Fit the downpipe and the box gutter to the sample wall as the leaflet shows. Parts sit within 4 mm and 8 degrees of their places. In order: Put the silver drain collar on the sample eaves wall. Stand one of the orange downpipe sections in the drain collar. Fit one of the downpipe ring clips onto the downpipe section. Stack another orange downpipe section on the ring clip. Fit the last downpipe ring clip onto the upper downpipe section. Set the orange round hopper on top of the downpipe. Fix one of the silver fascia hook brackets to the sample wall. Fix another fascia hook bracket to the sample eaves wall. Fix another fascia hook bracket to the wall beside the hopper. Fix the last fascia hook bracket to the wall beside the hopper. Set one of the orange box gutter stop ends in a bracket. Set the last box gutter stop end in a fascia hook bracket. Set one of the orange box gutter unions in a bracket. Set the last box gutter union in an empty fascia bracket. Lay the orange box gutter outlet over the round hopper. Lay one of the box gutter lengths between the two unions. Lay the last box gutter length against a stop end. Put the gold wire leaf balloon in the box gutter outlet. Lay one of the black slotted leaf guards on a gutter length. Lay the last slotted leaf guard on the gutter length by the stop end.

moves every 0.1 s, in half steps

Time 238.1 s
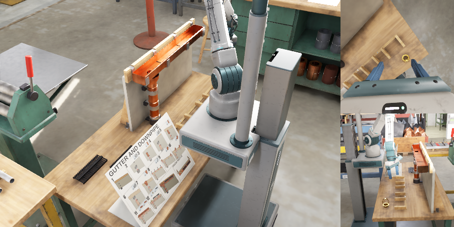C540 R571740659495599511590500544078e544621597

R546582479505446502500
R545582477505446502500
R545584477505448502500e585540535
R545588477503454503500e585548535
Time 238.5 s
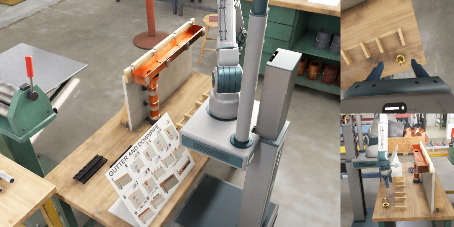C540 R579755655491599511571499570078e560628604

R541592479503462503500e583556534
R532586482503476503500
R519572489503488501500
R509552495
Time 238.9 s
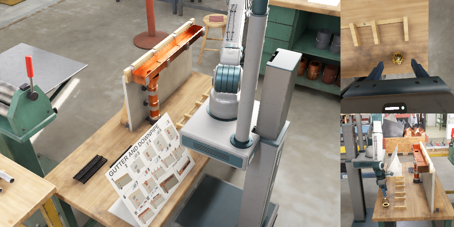C540 R587774651486599510553499585078e574639610

R504534499
R502516499500500500500
hold
hold
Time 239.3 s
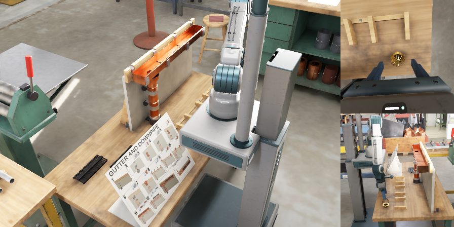C540 R587779651487599510552499585078e577642612

hold
hold
R500512500
R500526500
R500544500
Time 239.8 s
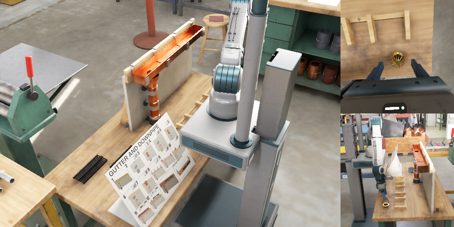C540 R587782651487599510553499585078e578644612

R499554503
R498556501
R500548500
R500536500
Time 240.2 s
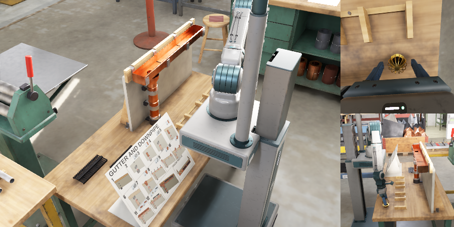C540 R587793651486599509552499585078e581652616

R500526500
R500514500
hold
hold
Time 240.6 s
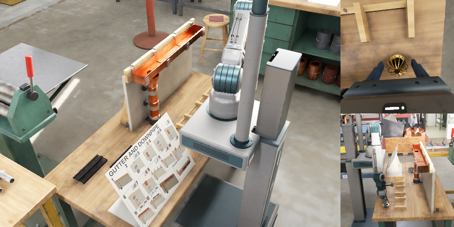C540 R587795651487599510552499585078e583656617

R500498500500500500474
hold
hold
hold
R500498500
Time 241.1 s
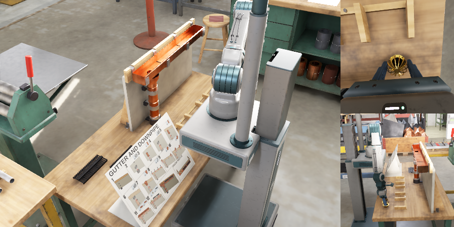C540 R587795651487599510552499585055e583655617

R500490500500500500496
R500478500
R500466500
R500460500
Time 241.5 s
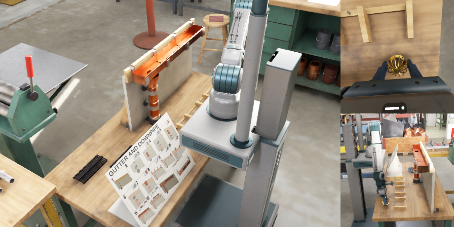C540 R587791651487599510552499585055e582652616

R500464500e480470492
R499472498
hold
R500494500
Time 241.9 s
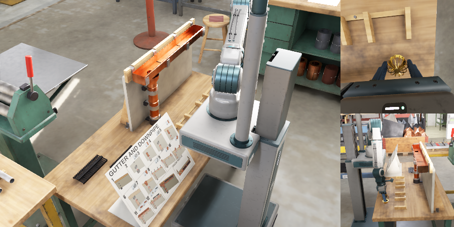C540 R587786651487599510552499585055e579648614

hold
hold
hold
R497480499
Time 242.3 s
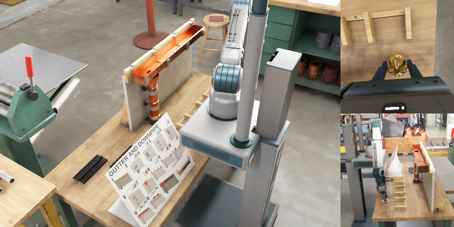C540 R587785651487599510552499585055e579647614

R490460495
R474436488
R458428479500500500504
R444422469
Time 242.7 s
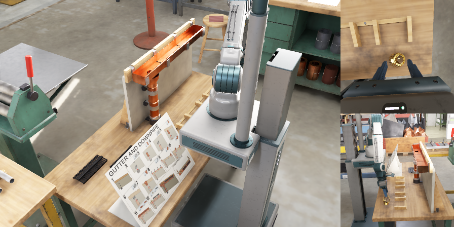C540 R583775649487599510553498585056e574638610

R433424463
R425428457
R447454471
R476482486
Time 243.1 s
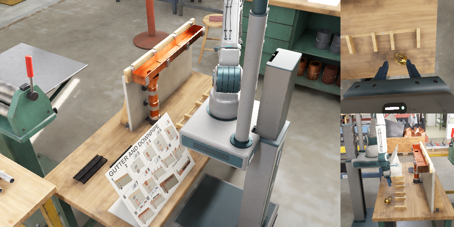C540 R569761642487599511553498585050e564624601

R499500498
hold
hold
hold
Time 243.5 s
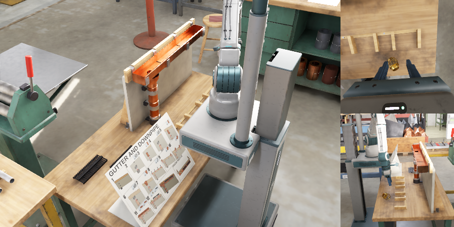C540 R569761642486599510553499585050e564624600

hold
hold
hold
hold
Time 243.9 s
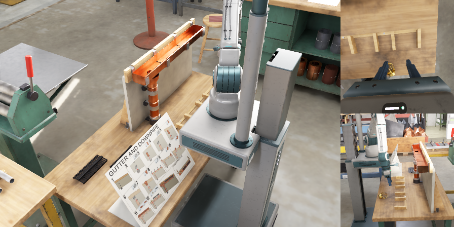C540 R569761642486599510553499585050e564624600

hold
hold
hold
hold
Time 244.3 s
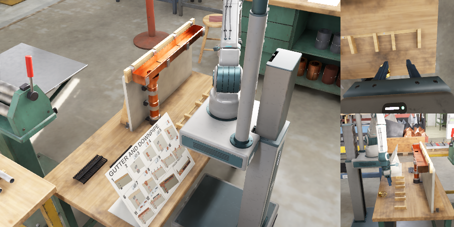C540 R569761642486599510553499585050e564624601

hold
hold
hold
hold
